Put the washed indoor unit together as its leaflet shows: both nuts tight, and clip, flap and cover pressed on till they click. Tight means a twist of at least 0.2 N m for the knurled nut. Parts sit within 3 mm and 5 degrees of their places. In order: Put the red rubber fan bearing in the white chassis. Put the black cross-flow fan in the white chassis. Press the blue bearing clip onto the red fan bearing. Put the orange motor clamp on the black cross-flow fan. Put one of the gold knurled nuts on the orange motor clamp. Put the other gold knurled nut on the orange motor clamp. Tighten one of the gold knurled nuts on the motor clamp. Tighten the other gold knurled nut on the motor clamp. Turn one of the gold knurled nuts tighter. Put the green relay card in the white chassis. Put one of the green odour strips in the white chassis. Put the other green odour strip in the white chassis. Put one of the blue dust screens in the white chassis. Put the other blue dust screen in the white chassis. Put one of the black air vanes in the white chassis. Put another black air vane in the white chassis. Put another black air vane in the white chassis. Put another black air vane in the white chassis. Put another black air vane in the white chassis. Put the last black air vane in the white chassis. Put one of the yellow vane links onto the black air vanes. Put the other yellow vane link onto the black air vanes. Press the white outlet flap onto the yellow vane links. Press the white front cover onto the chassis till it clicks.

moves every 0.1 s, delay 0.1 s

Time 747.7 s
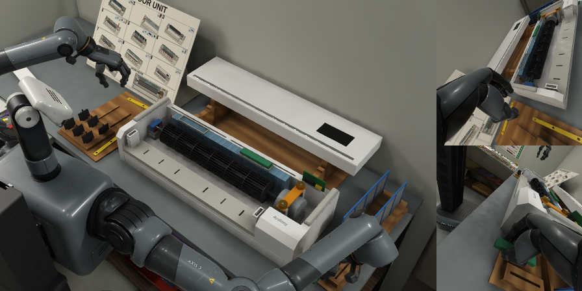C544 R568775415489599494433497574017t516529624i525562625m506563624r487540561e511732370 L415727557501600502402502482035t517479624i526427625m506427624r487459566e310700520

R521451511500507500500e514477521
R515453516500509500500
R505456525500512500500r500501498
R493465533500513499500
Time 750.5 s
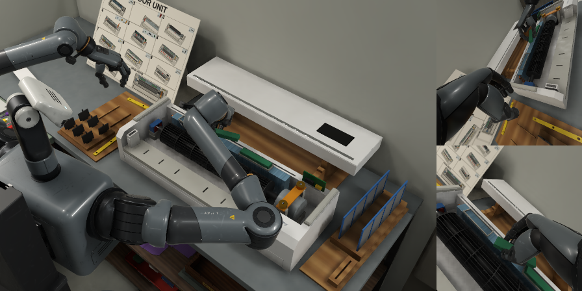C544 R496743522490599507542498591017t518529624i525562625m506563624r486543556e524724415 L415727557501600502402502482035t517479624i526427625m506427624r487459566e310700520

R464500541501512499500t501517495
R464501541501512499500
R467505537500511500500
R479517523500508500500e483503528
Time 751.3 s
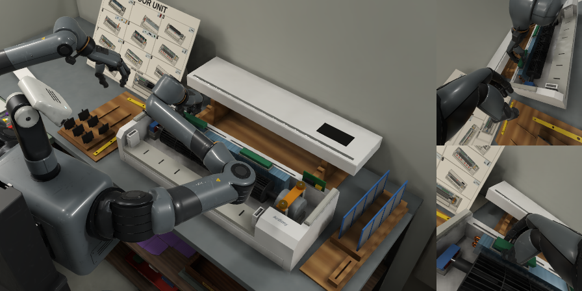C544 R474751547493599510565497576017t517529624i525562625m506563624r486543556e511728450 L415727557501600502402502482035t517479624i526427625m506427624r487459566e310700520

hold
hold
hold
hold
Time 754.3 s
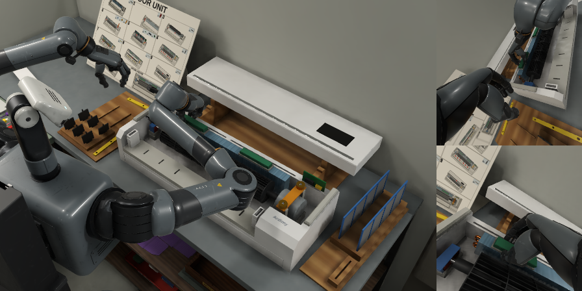C544 R475754547489598514565497576023t517526624i525566625m506564623r486543556e512731447 L415727557501600502402502482035t517479624i526427625m506427624r487459566e310700520

Rt500498500m500510502r500498507
Rm500501500r500499506
Ri500500499m500497500r500500505
R500500499
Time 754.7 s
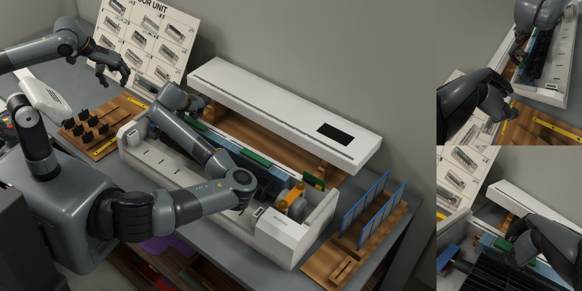C544 R475755547489599513565497576034t517522624i526571625m506573625r487540564e512731447 L415727557501600502402502482035t517479624i526427625m506427624r487459566e310700520

hold
hold
hold
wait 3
R500493500500501500500
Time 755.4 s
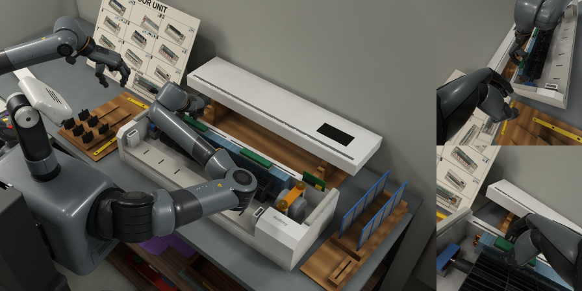C544 R475755547489599513565497576032t517523624i526571624m506570625r487540566e512731447 L415727557501600502402502482035t517479624i526427625m506427624r487459566e310700520

R500481500500502500500
R508476495499505500500
R523480486498510499500
R536487478498514499500e512492483
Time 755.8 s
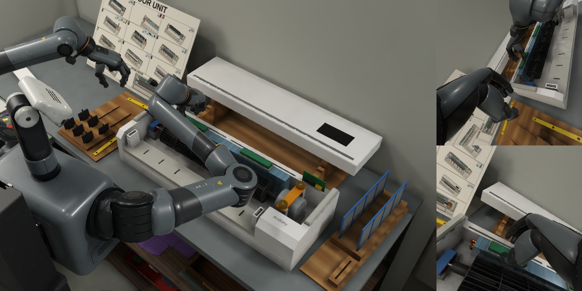C544 R477747545490599513570498571032t517523624i526571624m506570625r487540566e512729448 L415727557501600502402502482035t517479624i526427625m506427624r487459566e310700520

R543496474498515499500e514493477
R546500473498515499500
R545501473498515499500
R545501473498515499500
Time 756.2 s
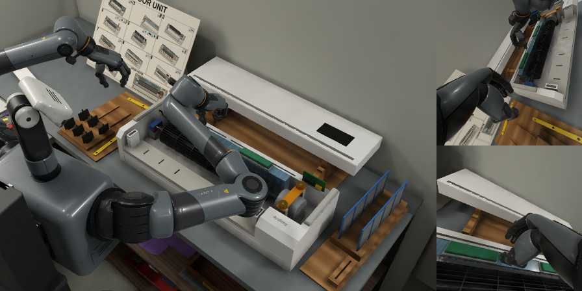C544 R496745534494599512584498554032t517523624i526571624m506570625r487540566e518726438 L415727557501600502402502482035t517479624i526427625m506427624r487459566e310700520

R545500473498515499500
R545501473497515499500
R545501473497515499500e507492476
R545500473498515499500e506491477
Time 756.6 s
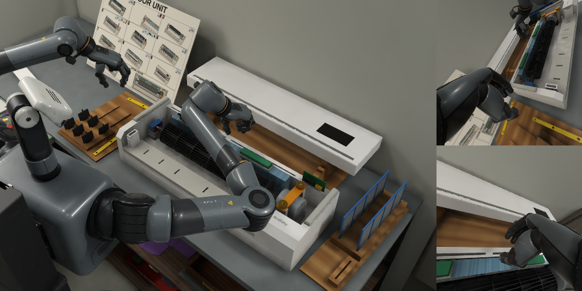C544 R516746522497599510594499533032t517523624i526571624m506570625r487540566e522726427 L415727557501600502402502482035t517479624i526427625m506427624r487459566e310700520

R545500473498515499500e505492477
R545501473498515499500
R546501473498516498500
R545501474498515498500
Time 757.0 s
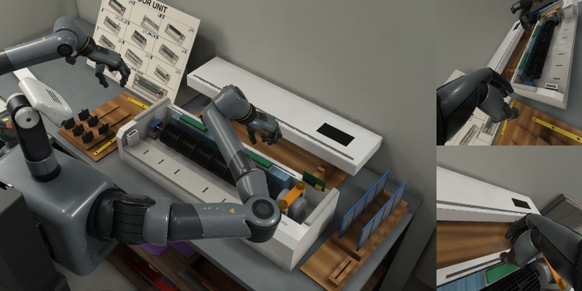C544 R536746510501600508599498511032t517523624i526571624m506570625r487540566e524722416 L415727557501600502402502482035t517479624i526427625m506427624r487459566e310700520

R546501473498515499500
R546500473498515499500
R545500473498515499500e501491491
R545501473498515499500
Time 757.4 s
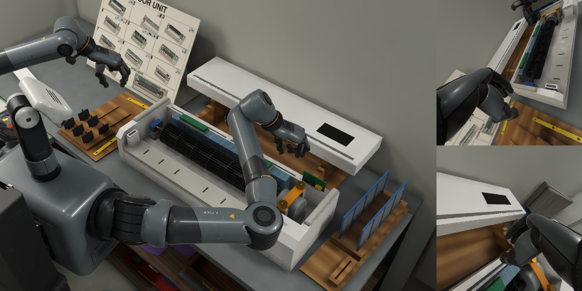C544 R557746497503600505599497488032t517523624i526571624m506570625r487540566e524721410 L415727557501600502402502482035t517479624i526427625m506427624r487459566e310700520

R545501474498515498500
R545501474498515498500
R545500474498515499500
R545500474498515499500
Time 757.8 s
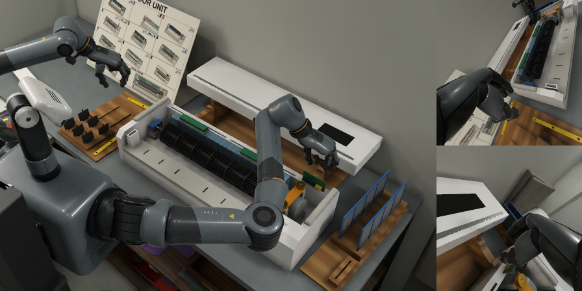C544 R577747485505600501594495465032t517523624i526571624m506570625r487540566e525718408 L415727557501600502402502482035t517479624i526427625m506427624r487459566e310700520

R545501473498515498500
R545501473498515498500e501496513
R545501474498515499500
R540503477498513499500
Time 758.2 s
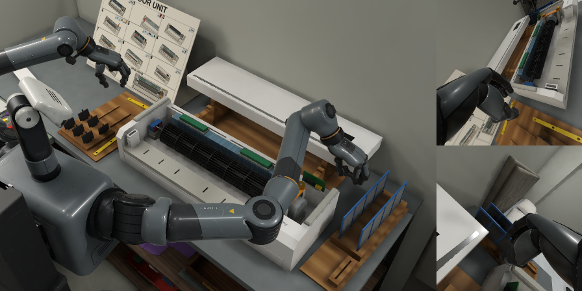C544 R597747473506600496583493444032t517523624i526571624m506570625r487540566e525718412 L415727557501600502402502482035t517479624i526427625m506427624r487459566e310700520

R530507483498510498500
R519508489499506498500
R508505496
R501503500500501499500
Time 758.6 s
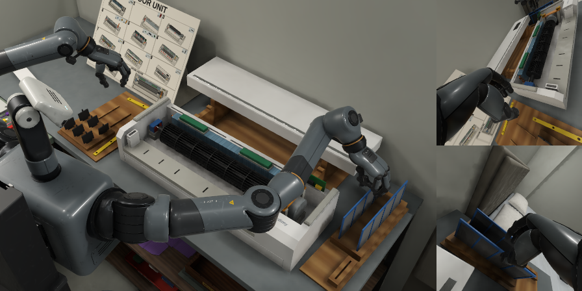C544 R609750466506600494575492434032t517523624i526571624m506570625r487540566e524718420 L415727557501600502402502482035t517479624i526427625m506427624r487459566e310700520

hold
hold
hold
hold
R499503501t500504500i500497501m500497500
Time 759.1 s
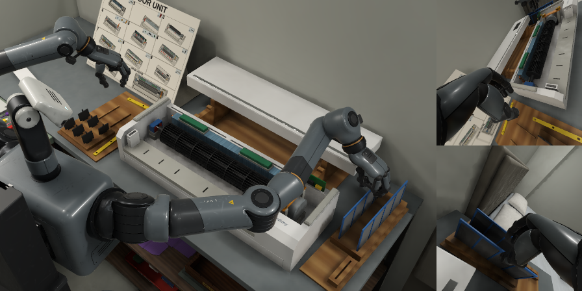C544 R609750466506600494574491434032t517523624i526571624m506570625r487540566e524718420 L415727557501600502402502482035t517479624i526427625m506427624r487459566e310700520

R497506503
R498509503t500502499i500501500m500499499
R499510501t500508498i500497499m500496499r500500499
R500510500t500501500i500498500m500499500r500500501
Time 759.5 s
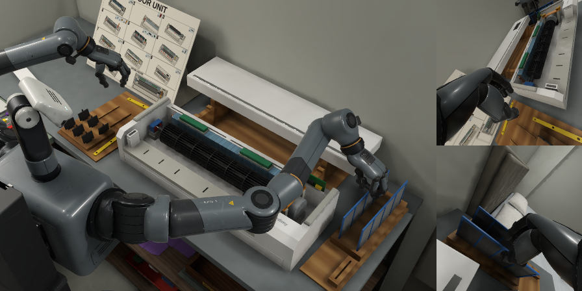C544 R608753467506600494574491434026t517526624i526569625m506568625r487540566e524719420 L415727557501600502402502482035t517479624i526427625m506427624r487459566e310700520

R500509500
R500507500r500500501
R500504500
Rt500499500
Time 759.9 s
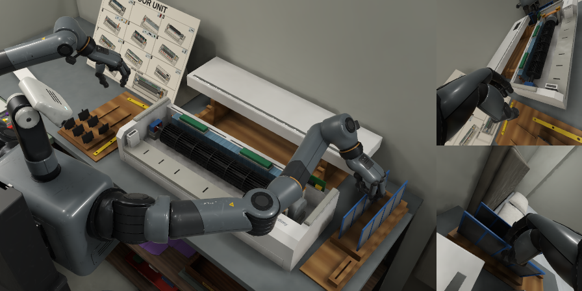C544 R608757467506600494574491434023t517527624i525567625m506567624r487540567e524721420 L415727557501600502402502482035t517479624i526427625m506427624r487459566e310700520

hold
hold
Rt500505500i499494500m500495500
hold
Rt500505500i499493500m500495500
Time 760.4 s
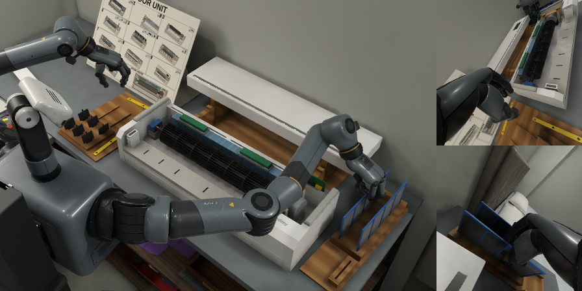C544 R608757467506600494574491434019t517529624i525564625m506564625r487540567e524721420 L415727557501600502402502482035t517479624i526427625m506427624r487459566e310700520

Rt500505500i499493500m500495500
Rt500505500i499493500m500495500
Rt500505500i499493499m500495500
Rt500505500i499494499m500495500
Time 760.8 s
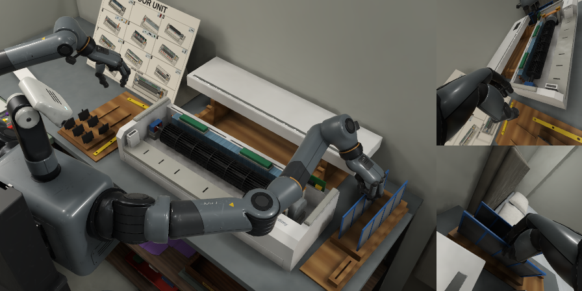C544 R608757467506600494574491434006t517535624i524556625m506558625r487540567e524721420 L415727557501600502402502482035t517479624i526427625m506427624r487459566e310700520

Rt500505500i500498499m500495500
R499494501t500501500m500499500
R499484501t501508497i500494498m500498498r500500498
R499476501t502515494i499490497m500495496r500500497
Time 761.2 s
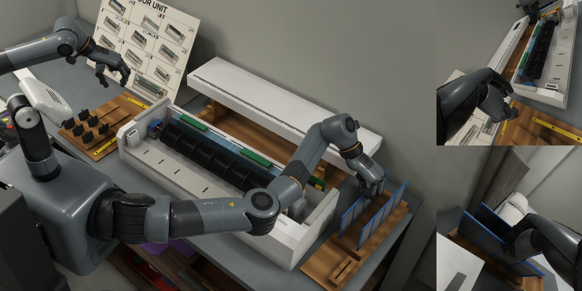C544 R608755467506600494574491434002t517536624i524555625m506555625r487540567e524721420 L415727557501600502402502482035t517479624i526427625m506427624r487459566e310700520

R499473500t502520492i499488496m500492496
R499478500r500500497
R500489500i499488495r500500497
Rm500492496r500500497
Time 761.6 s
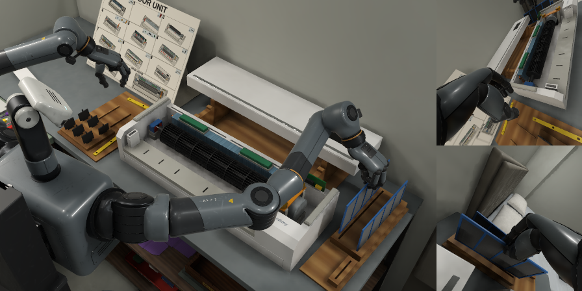C544 R608746468507600494574491434000t517538623i524553625m506554624r487540563e524717421 L415727557501600502402502482035t517479624i526427625m506427624r487459566e310700520

Rr500500497
hold
Rr500500497
hold
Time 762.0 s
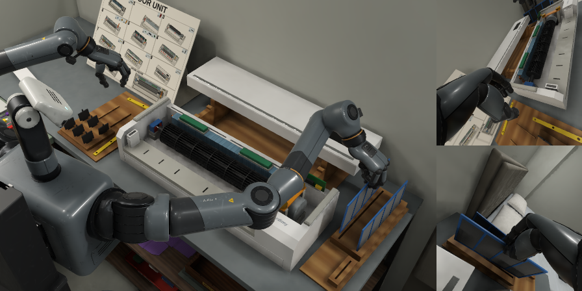C544 R608745468506600494574491434000t516538623i524553625m506554624r487540560e524717422 L415727557501600502402502482035t517479624i526427625m506427624r487459566e310700520

R500499500
Rr500501498
R500492500500498500500
R500478500500495500500e502487495
R499463499500493500500r500502499
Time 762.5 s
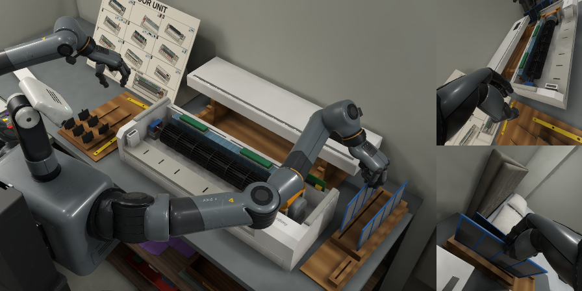C544 R608744468506600494575491435000t516538623i524553625m506554624r487541557e524717422 L415727557501600502402502482035t517479624i526427625m506427624r487459566e310700520

R499452499500490500500
R499446500500488501500
R498444501500487501500
R493447504500485500500
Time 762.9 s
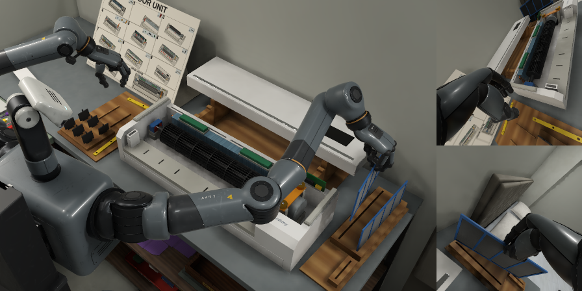C544 R608725467507600495584491446000t516538623i524553625m506554624r486543556e524708420 L415727557501600502402502482035t517479624i526427625m506427624r487459566e310700520

R487451507501483500500
R481459509501482500500
R475470512500481500500e500490484
R470482516500481500500e500494480
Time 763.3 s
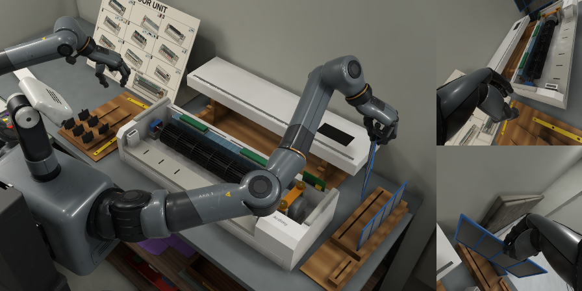C544 R602703470508600497595492469000t516538623i524553625m506554624r486543556e524701417 L415727557501600502402502482035t517479624i526427625m506427624r487459566e310700520

R465491518500481500500
R461499519500481501500
R458505521500481501500
R457509523500481501500t504519493i499488495m500493497
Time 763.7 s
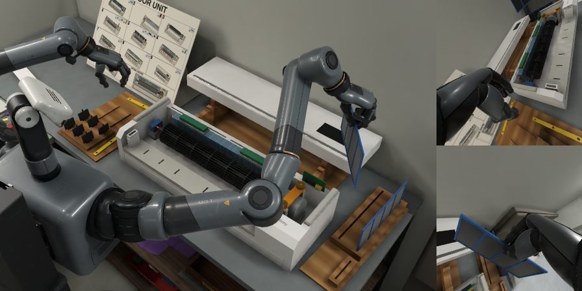C544 R587699478509600499600491498000t516538623i524553625m506554624r486543556e524700409 L415727557501600502402502482035t517479624i526427625m506427624r487459566e310700520

R456512523500481501500
R456512523501482502500e499501488
R455512523501481502500
R455512523500481501500
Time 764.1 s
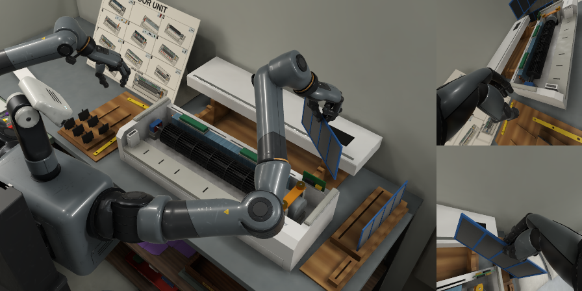C544 R568703488509600501596491526000t517538623i524553625m506554624r486543556e523701402 L415727557501600502402502482035t517479624i526427625m506427624r487459566e310700520

R455513524500481501500
R456513524500481501500
R455512524501481501500
R460518520501482501500
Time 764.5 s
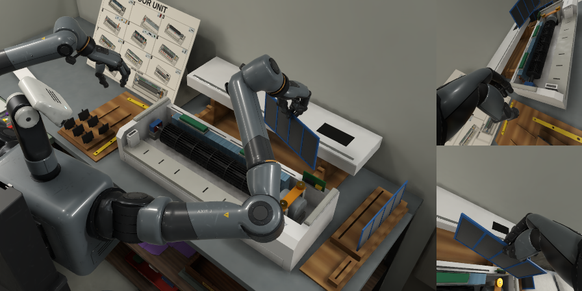C544 R548708499508600503584491553000t517538623i524553625m506554624r486543556e524703402 L415727557501600502402502482035t517479624i526427625m506427624r487459566e310700520

R469529516500482501500
R481536510500485501500e499506489
R492537504500490501500
R499529500500494501500
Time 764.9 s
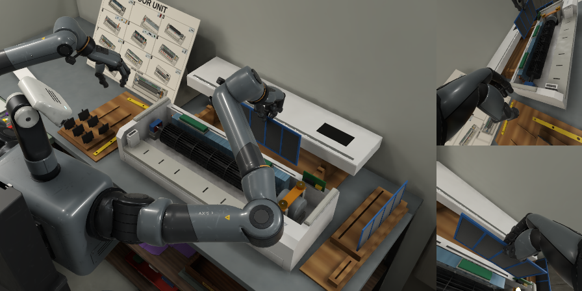C544 R534720506507600505568491573000t517538623i524553625m506554624r486543556e524707400 L415727557501600502402502482035t517479624i526427625m506427624r487459566e310700520

R500515499
R500504500
hold
hold
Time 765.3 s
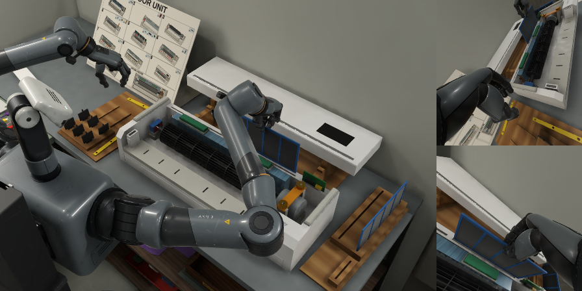C544 R534728506506600506564492577000t517538623i524553625m506554624r486543556e523708397 L415727557501600502402502482035t517479624i526427625m506427624r487459566e310700520

hold
hold
hold
R500501499
R499503498
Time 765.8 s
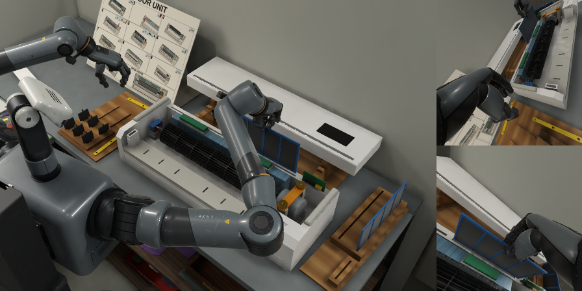C544 R534728506506600506564492576000t517538623i524553625m506554624r486543556e523708397 L415727557501600502402502482035t517479624i526427625m506427624r487459566e310700520

R500503498
R500502500
R500502501
R500503501
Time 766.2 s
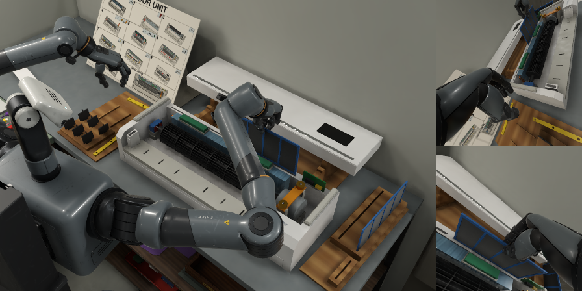C544 R534729506506600506564492576000t517538623i524553625m506554624r486543556e523708396 L415727557501600502402502482035t517479624i526427625m506427624r487459566e310700520

R501503501
hold
R499501501
R497502502
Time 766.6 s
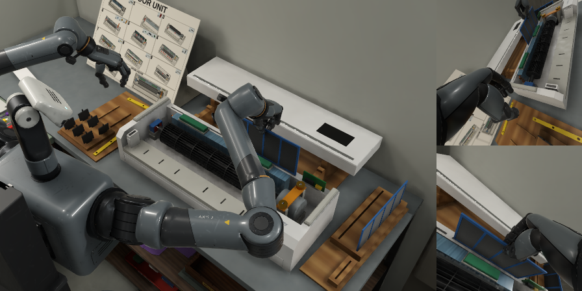C544 R534730506506600506564492576000t517538623i524553625m506554624r486543556e523709397 L415727557501600502402502482035t517479624i526427625m506427624r487459566e310700520

R497504501501499499500
R499505500
R501506498502499501500
R503506497502499502500
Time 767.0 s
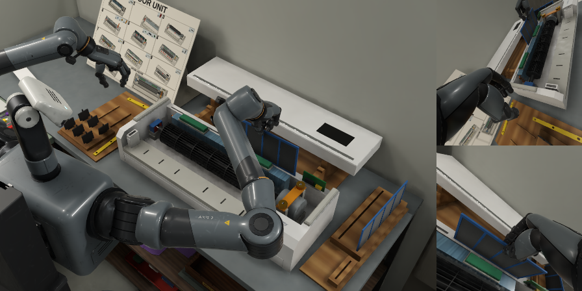C544 R533732507506600507563491577000t517538623i524553625m506554624r486543556e523709396 L415727557501600502402502482035t517479624i526427625m506427624r487459566e310700520

R503504497501500502500
R501501499
hold
hold
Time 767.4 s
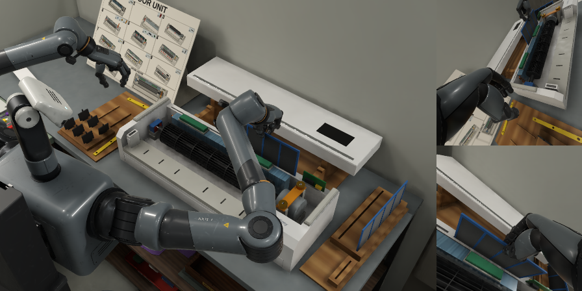C544 R534733506504600508563491577000t517538623i524553625m506553624r486543556e523709394 L415727557501600502402502482035t517479624i526427625m506427624r487459566e310700520

R500510500
R500520500
R500526500
R500529500
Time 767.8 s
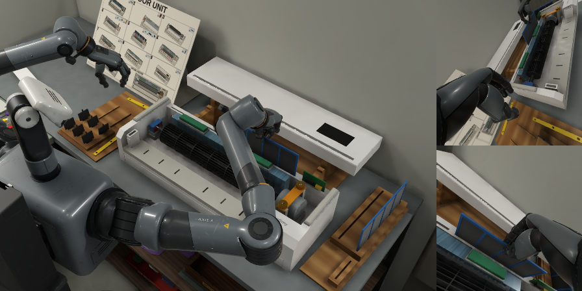C544 R534739506504600508563491577000t517538623i524553625m506553624r486543556e523710393 L415727557501600502402502482035t517479624i526427625m506427624r487459566e310700520

R500526500
R500520500
R500511500
R500503500
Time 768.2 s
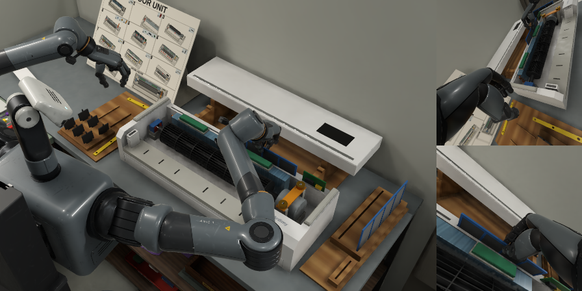C544 R534749506504600508563491577000t517538623i524553625m506553624r486543556e523713392 L415727557501600502402502482035t517479624i526427625m506427624r487459566e310700520

hold
R500502500500500500500
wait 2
Rt501510497i499494498m500497499
Rt500499500i500499500m500499500
Ri500501500m500501500
Rt500499500i500502500m500502500
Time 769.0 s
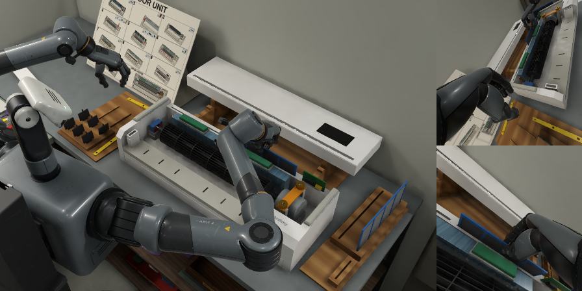C544 R534749506504600509563490577000t517537624i524554625m506554625r486543556e523714392 L415727557501600502402502482035t517479624i526427625m506427624r487459566e310700520

Rt500499500i500502500m500503500
Rt500498500i500503500m500503500
Rt500491500i501510500m500508500r500498504
Rt500490500i501512500m500510500r500499505
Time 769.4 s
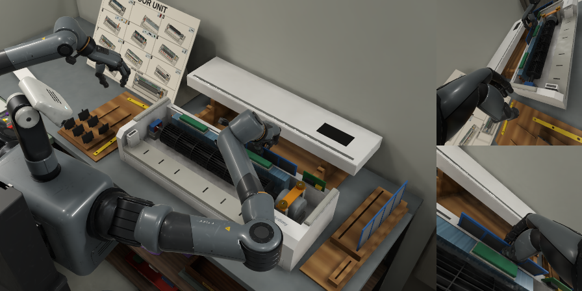C544 R534750506504600509563491577005t517535624i524556625m506557624r486543556e523714392 L415727557501600502402502482035t517479624i526427625m506427624r487459566e310700520

Rt500493500r500499505
Ri500504499r500499506
Rm500502500
Rr500499504
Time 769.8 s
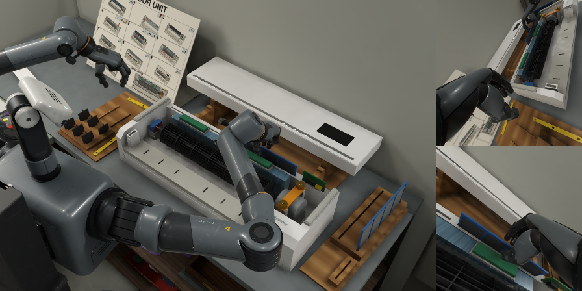C544 R534750506504600509563491577024t517526624i525567625m506566624r487541562e523714392 L415727557501600502402502482035t517479624i526427625m506427624r487459566e310700520

hold
hold
Rr500500501
hold
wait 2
